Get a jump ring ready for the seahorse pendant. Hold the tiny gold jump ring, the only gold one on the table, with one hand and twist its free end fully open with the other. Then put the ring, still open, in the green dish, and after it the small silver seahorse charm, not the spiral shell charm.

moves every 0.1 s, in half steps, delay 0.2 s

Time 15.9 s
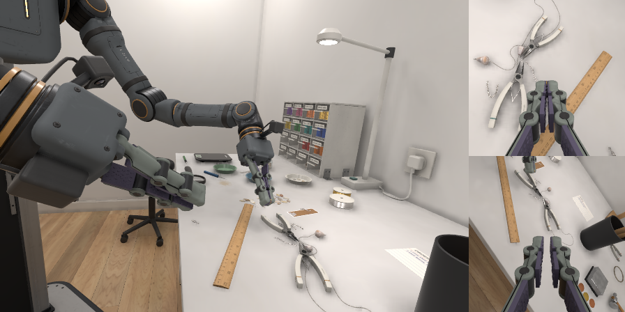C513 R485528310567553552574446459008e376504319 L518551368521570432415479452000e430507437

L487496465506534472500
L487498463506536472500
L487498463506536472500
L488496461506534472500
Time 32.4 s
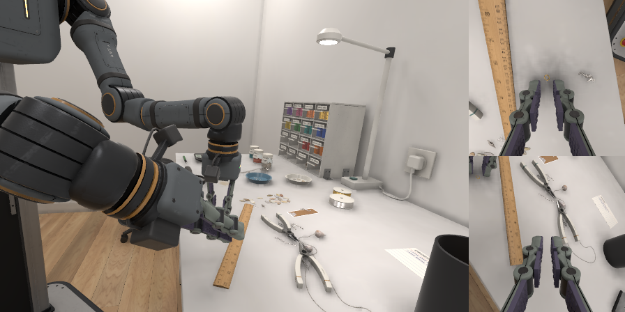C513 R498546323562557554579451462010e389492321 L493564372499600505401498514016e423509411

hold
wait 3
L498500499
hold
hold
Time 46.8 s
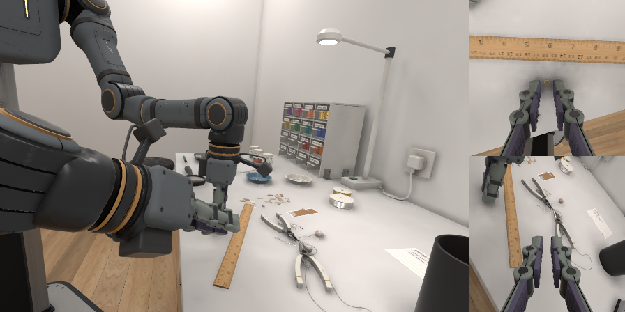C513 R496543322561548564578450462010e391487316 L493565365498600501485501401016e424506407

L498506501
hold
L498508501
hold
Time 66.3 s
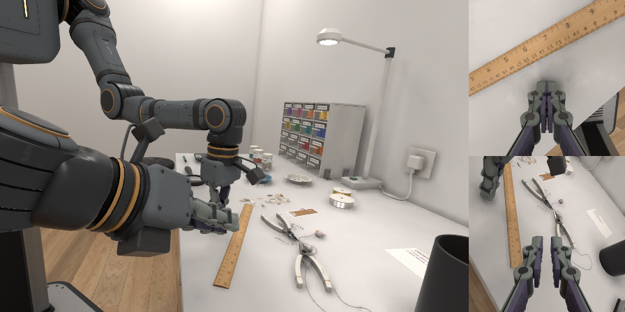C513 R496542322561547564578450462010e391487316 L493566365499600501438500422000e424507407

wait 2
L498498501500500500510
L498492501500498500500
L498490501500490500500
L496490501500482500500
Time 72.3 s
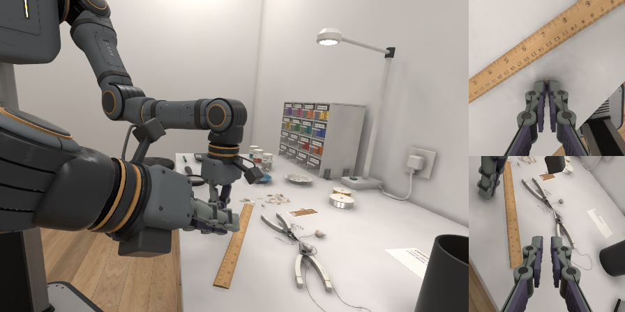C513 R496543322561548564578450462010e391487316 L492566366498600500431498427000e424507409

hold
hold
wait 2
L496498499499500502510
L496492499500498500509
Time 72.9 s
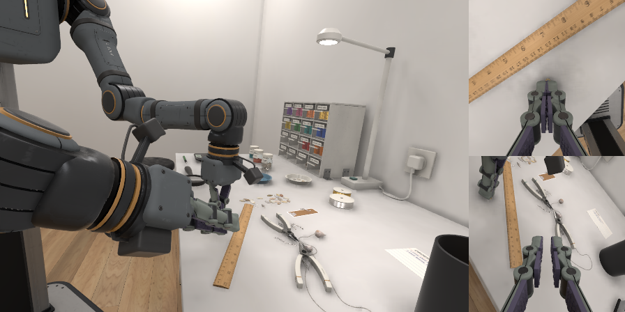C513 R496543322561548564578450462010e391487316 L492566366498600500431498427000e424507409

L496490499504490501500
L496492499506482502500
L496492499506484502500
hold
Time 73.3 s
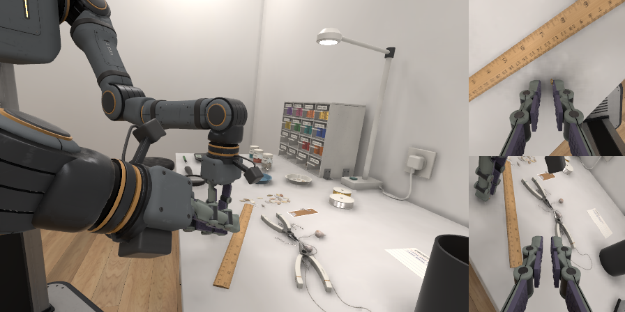C513 R496543321561548564578451462010e391487316 L492565366497600500433498426015e424507408

hold
L499498502
hold
hold
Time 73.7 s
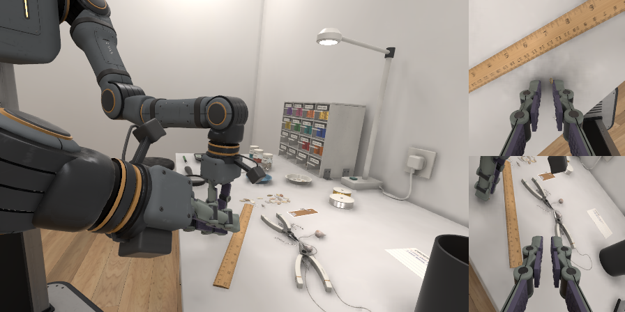C513 R496543322561548564578450462010e391487316 L492564366496600503438500421015e424506407

hold
hold
hold
L498500501
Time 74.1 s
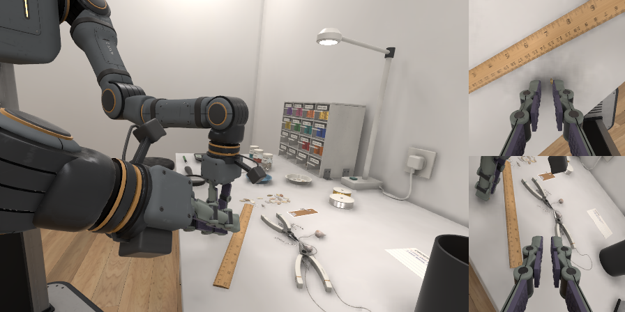C513 R496543322561548564578450462010e391487316 L492565366496600503438500421015e424506407

L498502501
L498504501
L498504501
L498504501
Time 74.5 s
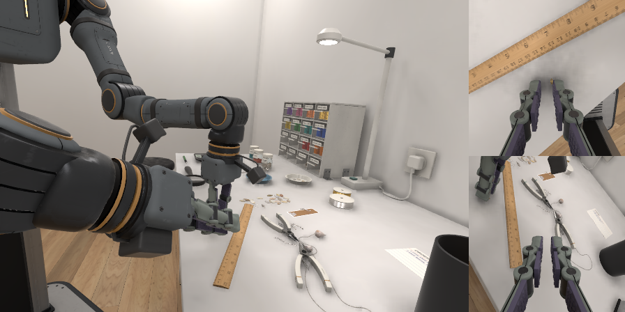C513 R496543322561548564578450462010e391487316 L492565366496600503438500421015e424506407

hold
L497504503
hold
hold
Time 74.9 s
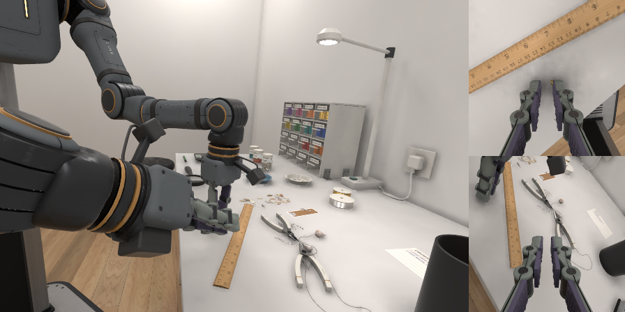C513 R496543322561548564578450462010e391487316 L492565366497600503438500421015e424506407

L495500503
L495498503
L496496501
L496494501
hold
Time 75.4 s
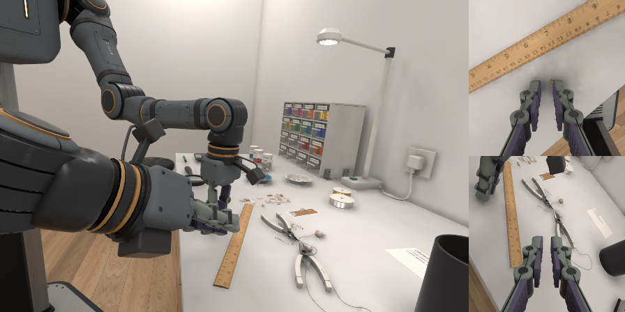C513 R496543322561548564578451462010e391487316 L492565366497600502438500421015e424507407

L496496501
L496500499
L498502499
hold
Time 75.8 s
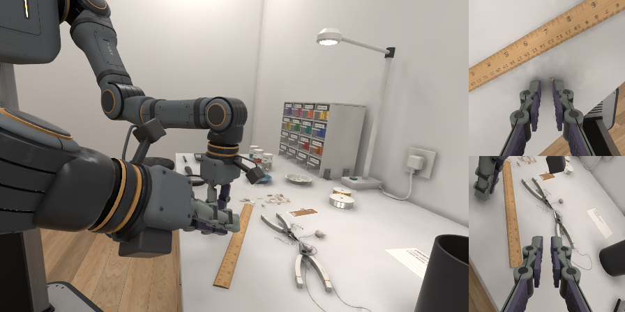C513 R496543322561548564578450462010e391487316 L492565366496600503438500421015e424507407

hold
hold
hold
L498494501
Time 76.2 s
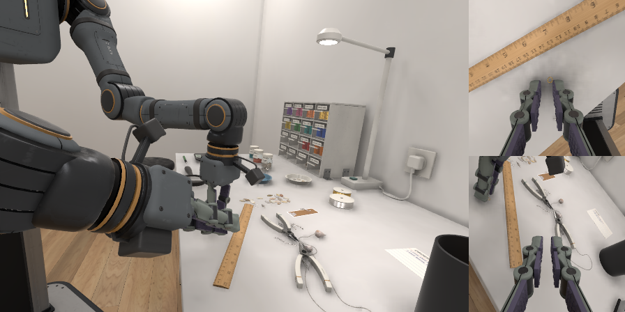C513 R496543322561548564578450462010e391487316 L492565366496600503438500421015e424507407

L498490501500504500500
L498490499500520500500
L501494498500534500500
L501498496500530500500
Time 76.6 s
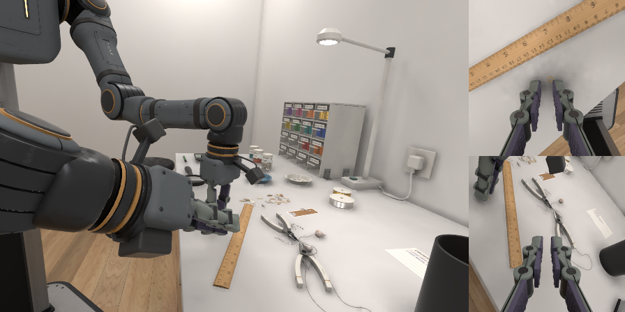C513 R496543322561548564578451462010e391487316 L492565366496600503438500422015e424507407

hold
hold
hold
L498498501501500498494
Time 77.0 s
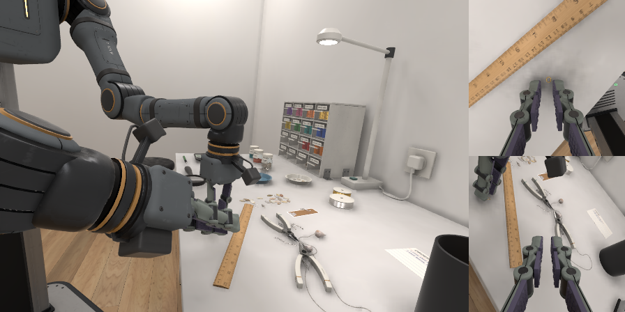C513 R496543322561548564578450462010e391487316 L492565365497600503426500433015e424506407

hold
hold
hold
hold
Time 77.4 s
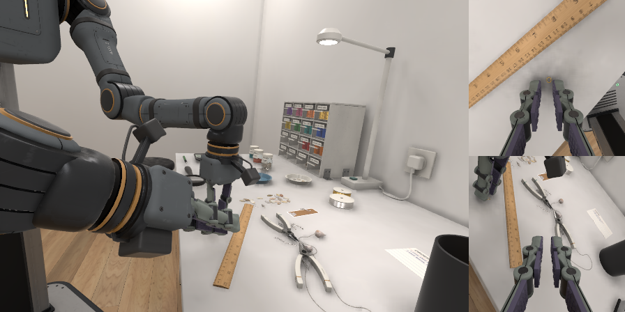C513 R496543322561548564578450462010e391487316 L492565365497600504425500433012e424506407

L498500501
L498502501
L498502501
L498502501
hold
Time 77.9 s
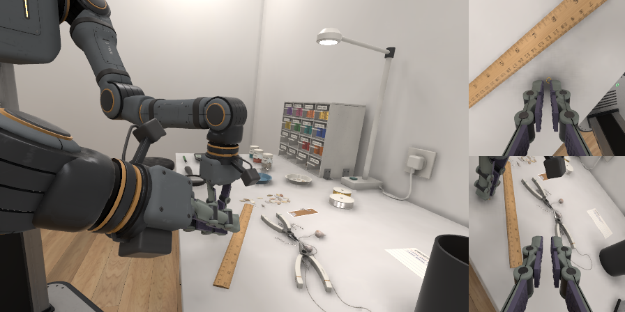C513 R496543322561548564578451462010e391487316 L492565365497600504425500433008e424506407

hold
L498500501
hold
L498502499
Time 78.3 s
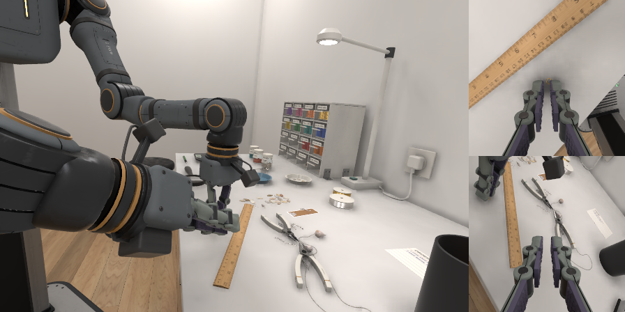C513 R496543322561548564578450462010e391487316 L492565365497600504425500433008e424506407

L496502499
hold
L496502499
L496500499
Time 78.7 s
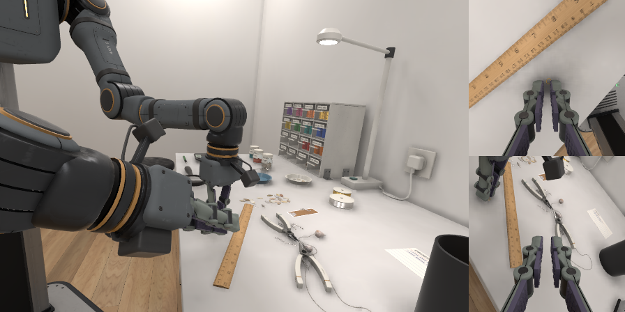C513 R496543322561548564578450462010e391487316 L492565365497600504425500433008e424506407

L494500498
hold
L494500498
hold
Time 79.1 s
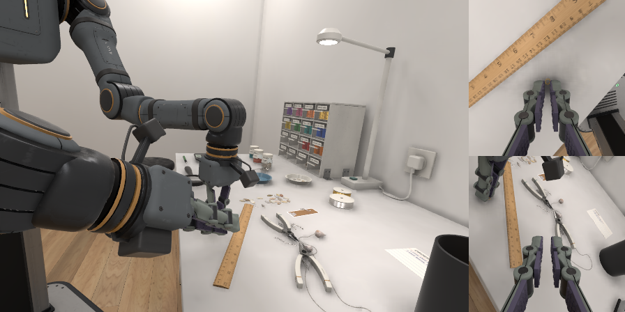C513 R496543322561548564578450462010e391487316 L492566365497600504425500433008e424506406

hold
L496500499
hold
hold
L498500499
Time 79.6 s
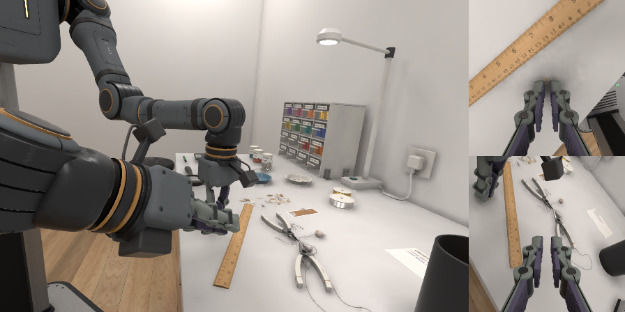C513 R496543322561548564578450462010e391487316 L491566365498600504426501433008e423507406

hold
L498502499
L498506499
L498510499
L498514499
hold
L498514499499500502500
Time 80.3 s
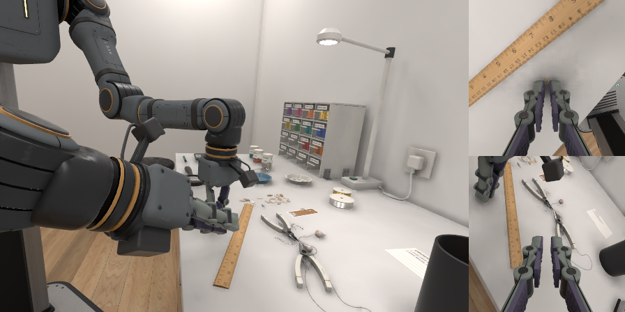C513 R496542322561547564578450462010e391487316 L491566365498600504426501433007e424506406

hold
hold
L498514499500500500495
hold
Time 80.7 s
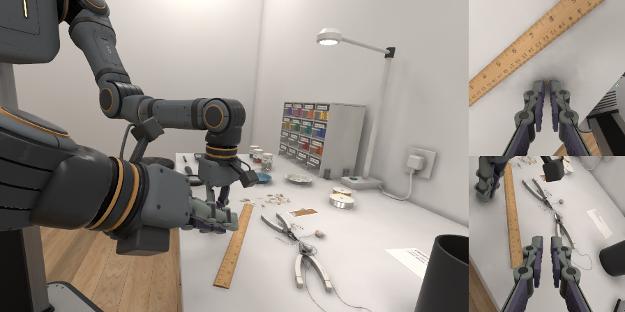C513 R496542322561547564578450462010e391487316 L491566365498600503426500433007e424506406

hold
hold
hold
hold
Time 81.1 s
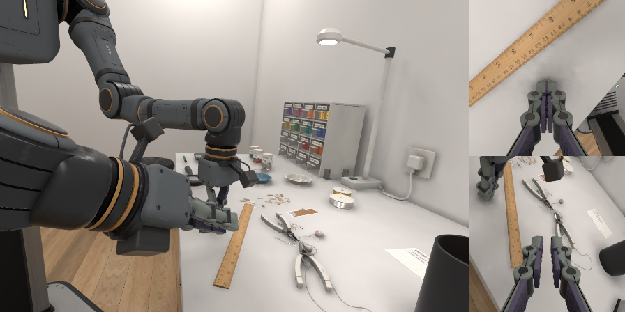C513 R496542322561547563578450462010e391487316 L491566365498600503426501433000e424506406

L498512499
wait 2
L498506499
L498500499
L498496499
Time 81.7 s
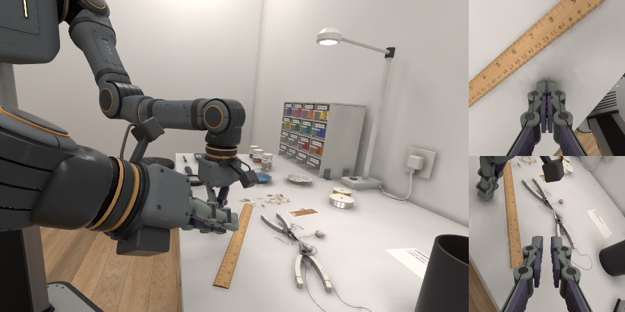C513 R496542322561547564578450462010e391487316 L491566365498600503426501433000e424506406

L498494499
hold
L496494501
hold
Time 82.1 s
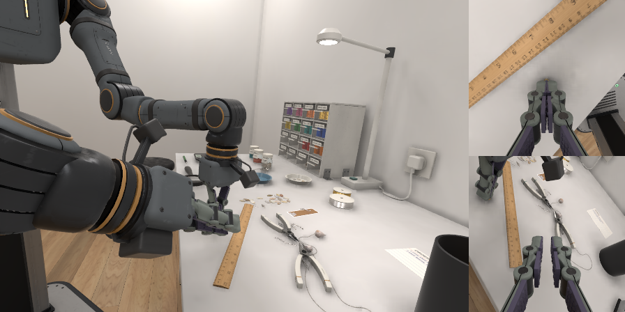C513 R496543321561548564578451462010e391487316 L492566365497600503426500433000e424506406

hold
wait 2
L496496505500500500508
L495494509
L495496509500502500500
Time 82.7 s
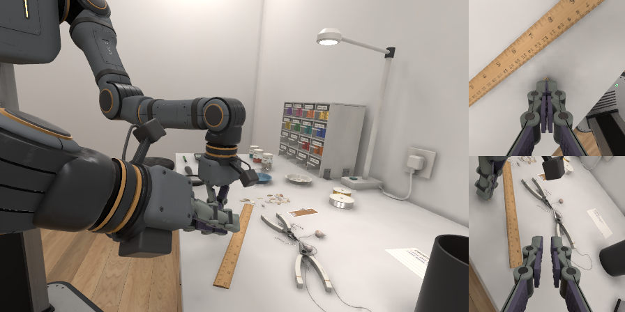C513 R496543322561548564578451462010e391487316 L491565365497600503426500433000e423507406

hold
hold
hold
hold
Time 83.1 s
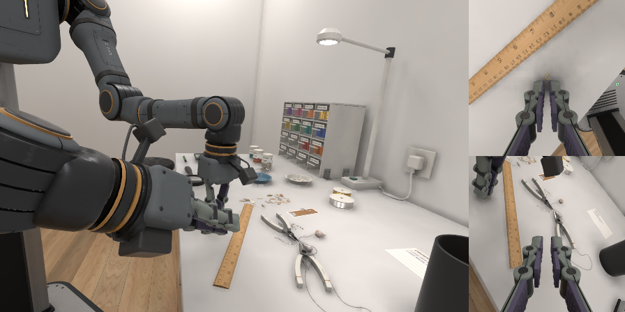C513 R496543322561548564578450462010e391487316 L491565366497600503425500434006e423507407

hold
L501498498
L503498497
L503498497
L501500498
L498502499
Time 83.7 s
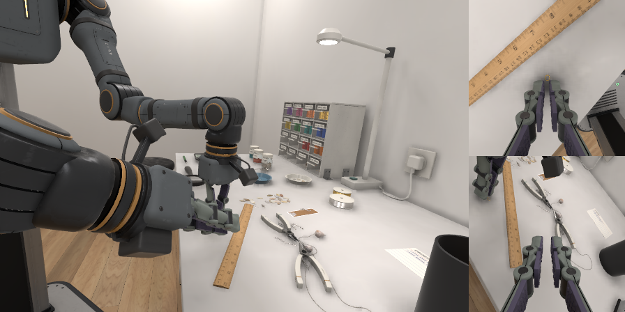C513 R496543322561548564578450462010e391487316 L491565366497600503425500434006e423507407

L498502501
L498502501
L498504501
hold
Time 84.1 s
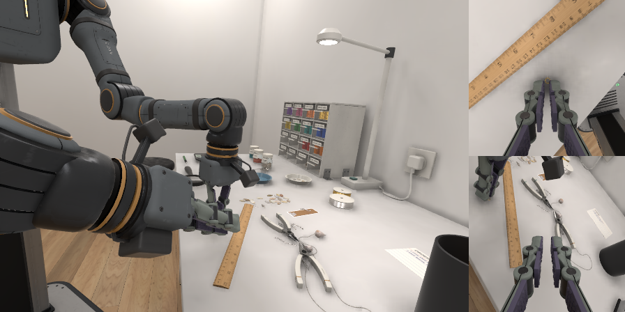C513 R496543322561548564578450462010e391487316 L492565365497600503425500434006e424506407

hold
hold
L499498502
L499494502
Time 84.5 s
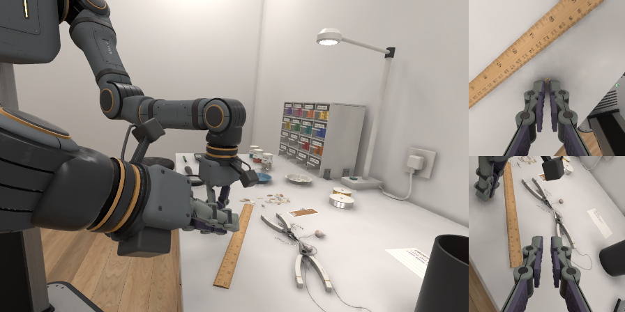C513 R496543322561547564578450462010e391487316 L492566365498600503425500434006e424506407

L497494503
hold
L495498503
L498502501
